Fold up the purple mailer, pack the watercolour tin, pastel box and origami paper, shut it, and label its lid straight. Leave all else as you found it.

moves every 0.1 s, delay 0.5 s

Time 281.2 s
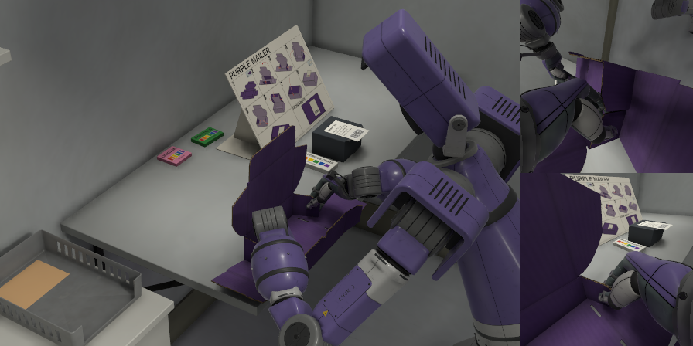C533 R531808688440580505504497600000t517541624i520553625m504552624r487550621e626788689 L499805633449578538423479439028t516475624i521432625m504434625r489431620e520783536

hold
L504487498
L509472495t500502500i500498500m500498500r500498500
L510462495
L507461494t500503500i500497500m500497500r500497500
L500467488501499496500m500497500
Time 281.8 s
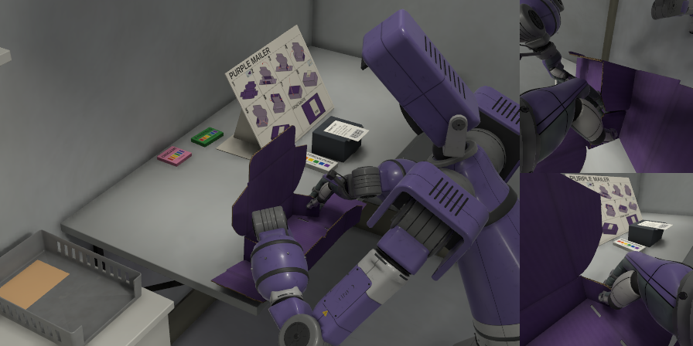C533 R531808688440580505504497600000t517541624i520553625m504552624r487550621e626788689 L499805633449578538423480439030t515476624i521431625m504431625r487430622e520783536

L493476480502498492500t500503500i500498500m500497500r500497500
L486491471504498487500i500498500
L481502465505497483500t500503500i500497500m500498500r500497500
L480508465505496482500i500498500
L480510467505496483500t500502500i500498500m500498500r500498500
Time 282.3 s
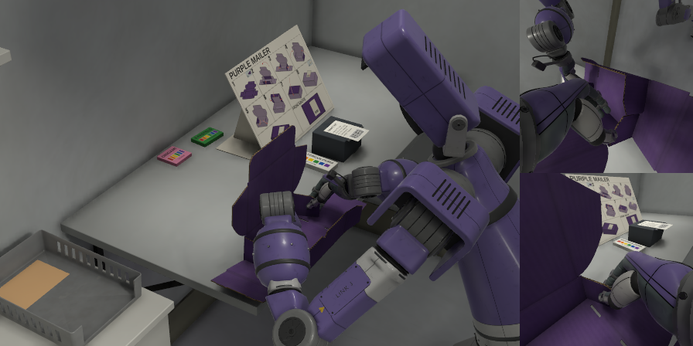C533 R531808688440580505504497600000t517541624i520553625m504552624r487550621e626788689 L503788629450578538423481439036t515478624i521428625m504428625r487427622e515777535

L480512468505496483500m500498500
L481514468505497483500t500502500i500498500m500498500r500498500
L480516468505497482500
L479516468505496483500t500502500i500498500m500498500r500498500
L478518469505496483500
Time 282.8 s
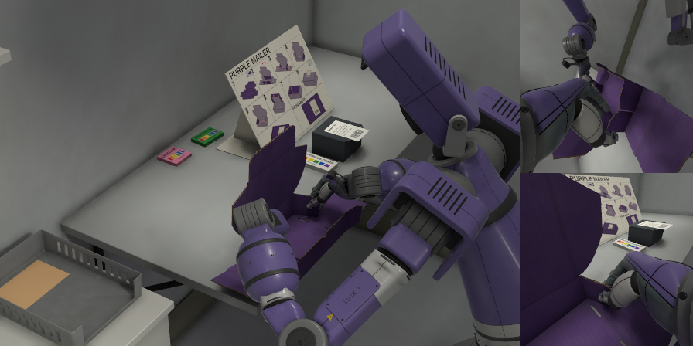C533 R531808688440580505504497600000t517541624i520553625m504552624r487550621e627788689 L495788612472586543425508434042t515482624i521425625m504425625r487424622e521773518

L479519470505496483500t500502500m500498500
L481522473505497482500i500499500
L484523478504497483500t500502500i500498500m500499500r500499500
L487527485504497483500
L491529490504496483500m500499500r500498500
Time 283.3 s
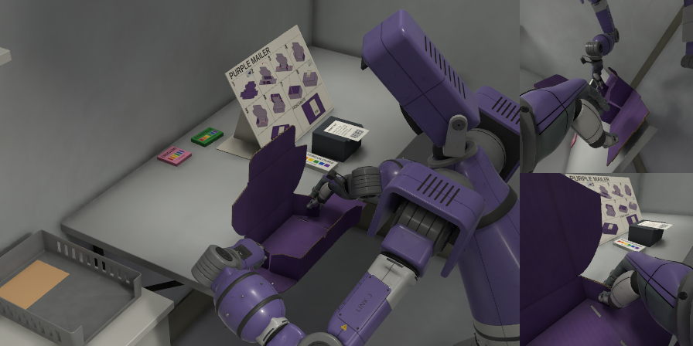C533 R531808688440580505504497600000t517541624i520553625m504552624r487550621e626788689 L487794597493587550435534432047t515484624i521422625m504422625r487422622e526773513

L495531495504496482500
L497530499504497484500
L499521501503498489500
hold
hold
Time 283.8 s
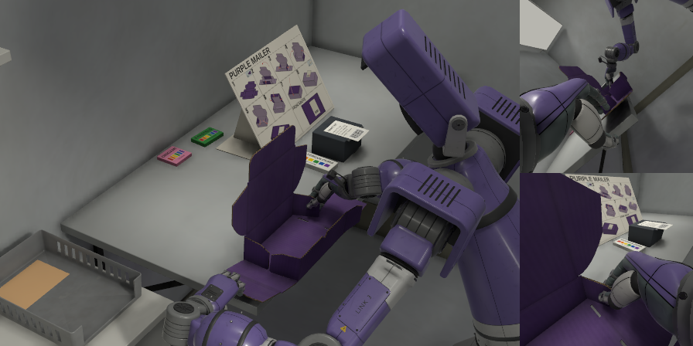C533 R531808688440580505504497600000t517541624i520553625m504552624r487550621e626788689 L479808585519578559457561434051t515486624i521420625m504421625r487420622e524778520

hold
R500514499 L500500514
R500515499 L502499526
L504493527
R500516500 L504485522499500500500
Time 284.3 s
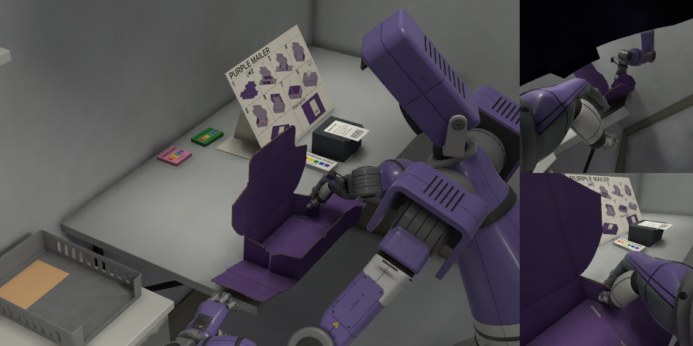C533 R531808688440580505504497600000t517541624i520553625m504552624r487550621e626788689 L479815584529571564470570436051t515486624i521420625m504420625r487419622e522780527

L505478517499501500500
L506475514
R499515499 L507475515501502500500
L508477517501502500500e499497496
L509478519500502500500
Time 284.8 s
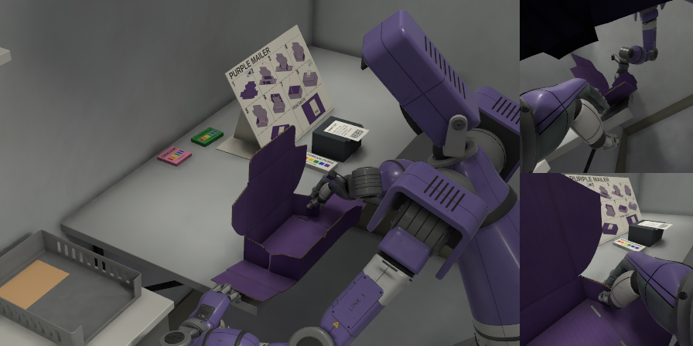C533 R531808688440580505504497600000t517541623i520553625m504552624r487550621e627788689 L481812594529572563470569435051t515486624i521420625m504420625r487419622e523782528

L510480520500502499500m500499500
L511483522502503499500
L512486523503504499500
L513488524503504498500
R499515498 L512490523503503498500
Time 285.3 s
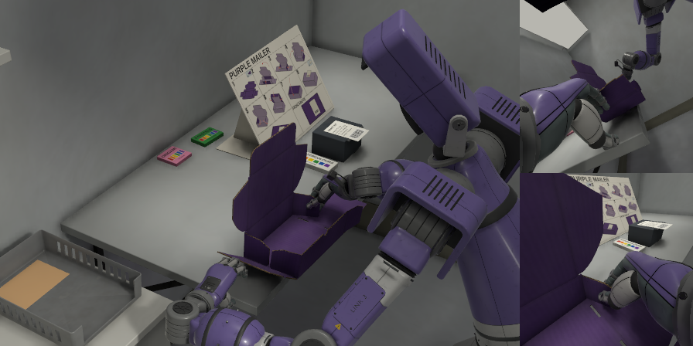C533 R532808688440580505504497600000t518542623i520553625m504552624r487550621e627788689 L485799602531572562467569436051t515486624i521420625m504420625r487419622e523781526

L507494516502502498500
hold
hold
hold
hold
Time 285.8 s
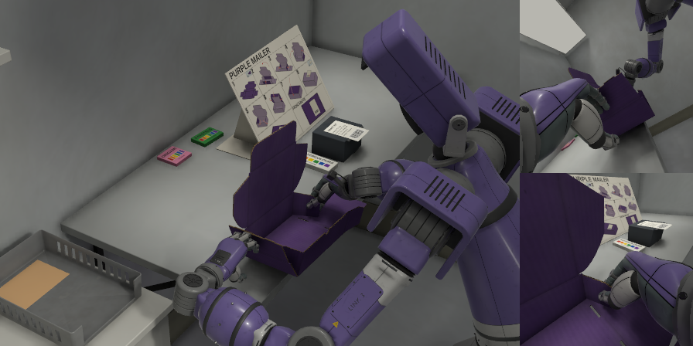C533 R532808688440580505504497600000t518542623i520554626m504552624r487550621e627788689 L492792612536569562465572440052t515486624i521420625m504420625r487419622e523783531

R498515497500500496500 L504501510501501499500t500501500i500499500
R498515497501500495500 L509502520503503499500t500502500i500498500m500498500r500498500
R498514497502500494500 L511503523502503499500i500498500m500497501
R498514496502499494500 L510503522t500503500i500498500m500496501r500498500
R498514496502499495500 L510503520498501501500t500504500i500496500m500496500r500497500
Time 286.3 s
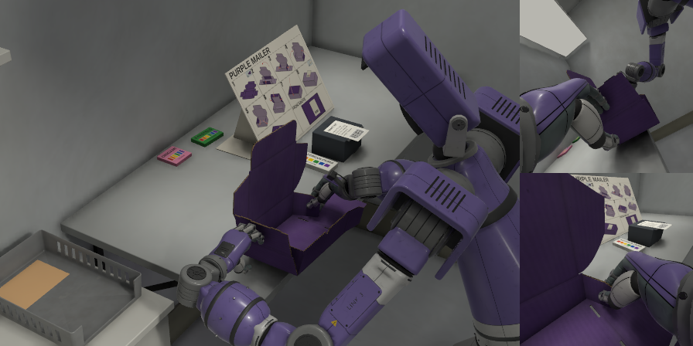C533 R532808688440580505504497600000t518542623i520554626m504552624r487550621e627788689 L493791615537568563465573441052t515486624i521420625m504420625r487419622e523784532

R498514497501499496500 L510505518496500503500t500502500i500497500
R498514497500500496500 L509509517492500505500t500501500i500497500m500497500
L509513516490500506500i500497500
L506510511493500505500i500497500
R498514499 Li499500500
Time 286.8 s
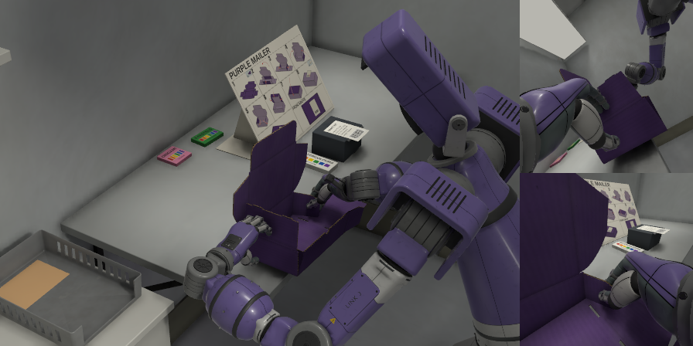C533 R532808688443582510504490599000t518543622i520555626m504553624r487550621e624789689 L499792626540568562463574443059t515490624i521417625m504416625r487416622e523786538

L500503502i500501500
hold
L500503502499500500500t501498500i500503500m500502500r500503500
L501504502497500500500t501495500i500502500m500501500e498496498
L502506503496500501500t501488500i500506500m500503500r500505500e497496498
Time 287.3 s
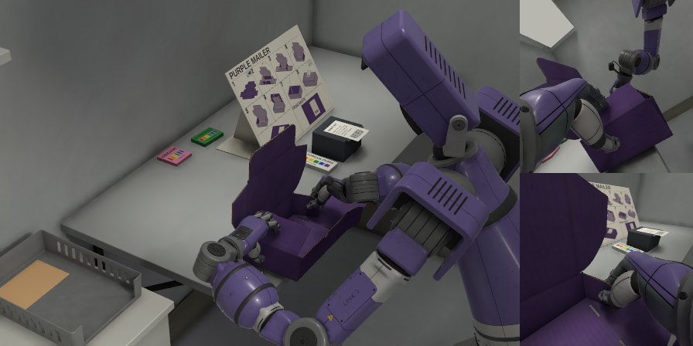C533 R531808687444582511504489599000t518543623i520555626m504553624r487550621e624789688 L502795630535576555458565437061t514490624i521414625m504415625r487415622e522786539

L503507503496501502500t501477497i500512499m500506500
L504509504495501503500t501476495i500514498m500508499r500505500
L503509504494500504500t502476493i500516497m500511498
L503508504492500505500t499509502i500501501m500501501
L504510505488501507500t499509503i500498501r500505500
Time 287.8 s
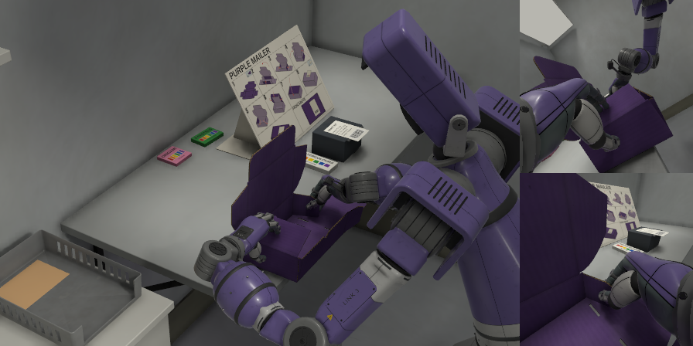C533 R531808687444582511504489599000t518543623i520555626m504553624r487550621e624789688 L503796631534578553458563435049t516482624i521420625m504418625r487419622e522785539

L504512506485501509500t500503501i500500501m500498501r500505500
L502512505484500510500i500502500
L501511504484500510500t501495499
L501513505483500511500t500497500
L501514505483500511500
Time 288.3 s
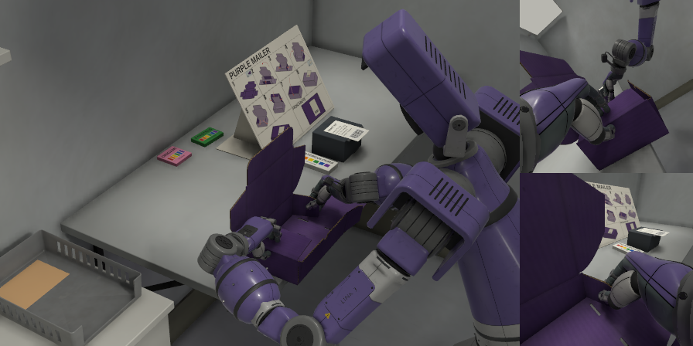C533 R531808687444582511504489599000t518543623i520555626m504553624r487550621e623789688 L504799631528586543453551428036t515476624i521426625m504424625r487424622e520783539

L501516505483500511500i500502500
L501517504484500510500t500496500i500504500m500501500r500502500
L500515502488500507500t500495499m500502500
L499511500493500504500t500493499i500505499m500502500r500502500
L497507499499500501500t500492498i500505499m500503500r500502500
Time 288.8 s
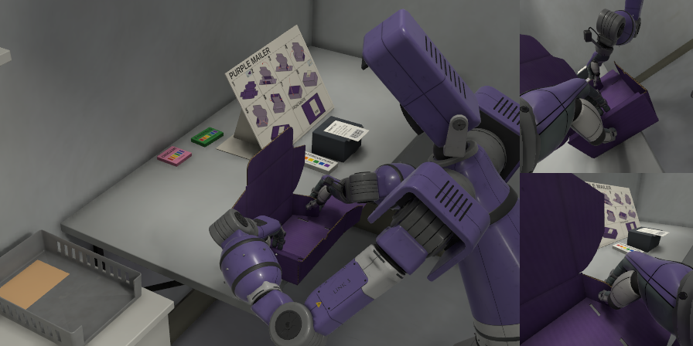C533 R531808687444582511504489599000t518543623i520554626m504553624r487551621e623789688 L505806632509599513446516417035t515475624i521426625m504424625r487428622e514779542

L497504498504500498500t501492498i500506499
L496502497506500496500t501491498i500506499m500502499r500502499
L496501496507500495500i500507499m500502500r501503499
L496501496510500493500t501492498i500508498m500503499
L495501495513500491500t500492498i500510498
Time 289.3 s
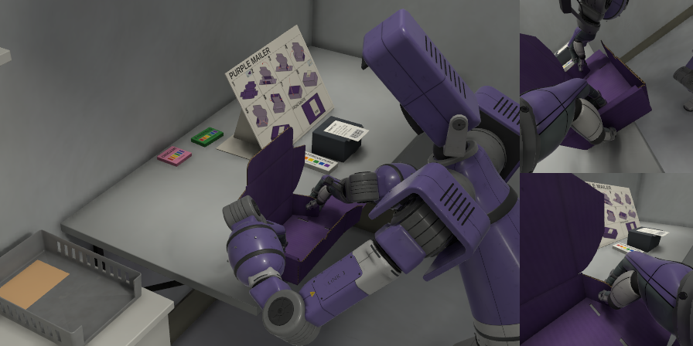C533 R531808687444582511504489599000t518543623i520554626m504553624r487551621e623789688 L504810632500600501445501416029t515472623i521429625m504427625r487430622e512777547

L495501494515500490500t500491498i499511498m500504499r500503499
L495501495515499490500r500504499
L496501496509499494500t501492498i499513497m500505499r500505499
Lt501492498i500514496m501506499
L497500499501500499500t502491498i500515496m501506498r500506499
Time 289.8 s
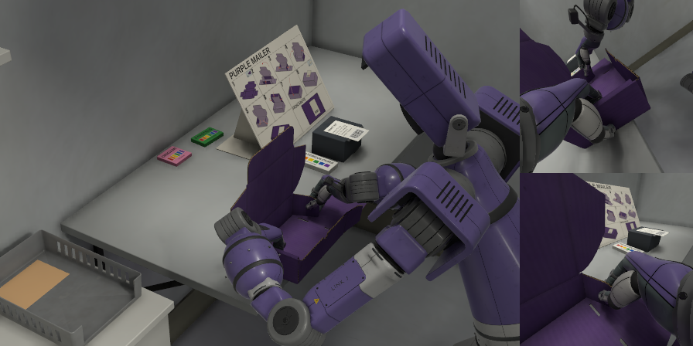C533 R531808687444582511504489599000t518543623i520555626m504553624r487550621e624789688 L504810630512597519446522419022t515466622i521430625m504429624r488430621e515780541

Lt502490497m500506498
Lt502489497i499515495m500506498r500506498
Lt502488496i499516495m500507498r501507498
hold
Lt502486496i500517495m500507498
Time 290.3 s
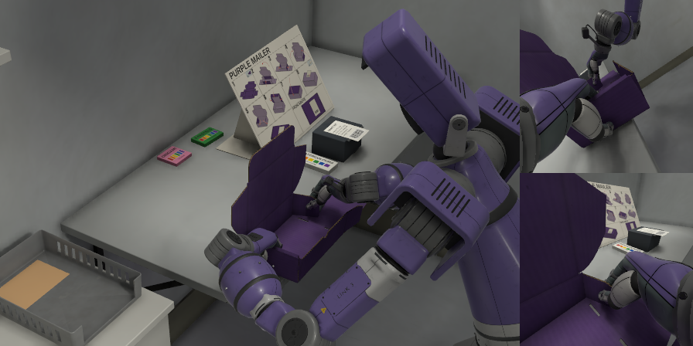C533 R531808687444582511504490599000t518543623i520554626m504553624r487550621e624789688 L503810630519594529449534421017t515463622i521432625m504431625r487431622e519782539

Lt502485495
Lt503483494i500518494m500507498r500506498
Lt502487495i500514495m500506498r500505499
Lt501496499i500505499m500502500r500502500
Lt500501500i499499500m500499500r500499500
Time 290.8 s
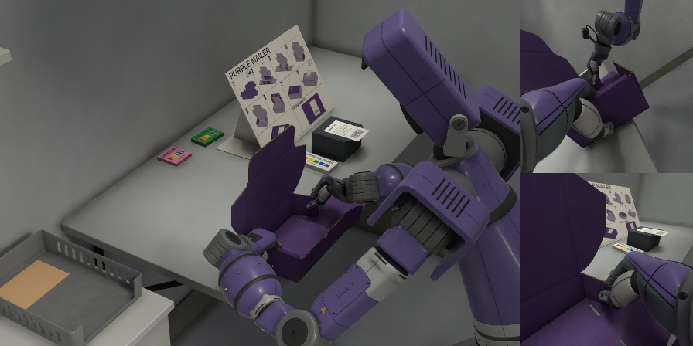C533 R531808687444582511504489599000t518543623i520555626m504553624r487550621e624789688 L503810630519594529448535422014t515462622i521434625m504433624r488433621e518782539

Lt500502500i499499500m500499500r500499500
Lt500502500i500499499m500499499r500499499
Lt500502500i500499499m500499499r500499499
Lt500502500m500499499r501499499
hold
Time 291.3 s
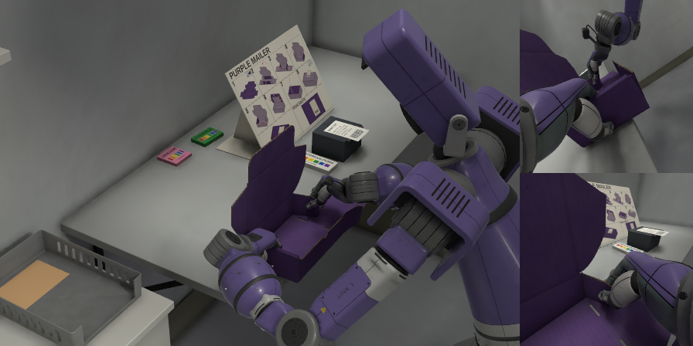C533 R531808687444582511504489599000t518543623i520555626m504553624r487550621e624789688 L503810630519594529448535422016t515463622i521432626m504432625r487432622e518782539

L498501501499500501500i500501500r501500500
L500501504493500505500
L502501506487500508500m501500500
L504501508484500510500
L504502508484500511500i500502500m500501500r499500500
